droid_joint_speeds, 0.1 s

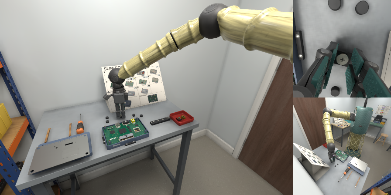R joints 106 35 43 78 114 58 -18, 874 -317 30, 0 -1 -100, 75 -66 0, 25. Torso joints 664. Base. Camera 329 110 472, 57 -70 -44, -77 -63 1

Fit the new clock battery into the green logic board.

[0.07, 0.02, 0.01, 0.04, 0.01, 0.05, 0.00, 1.00, 0.002, 0.000, 0.000, 0.00]
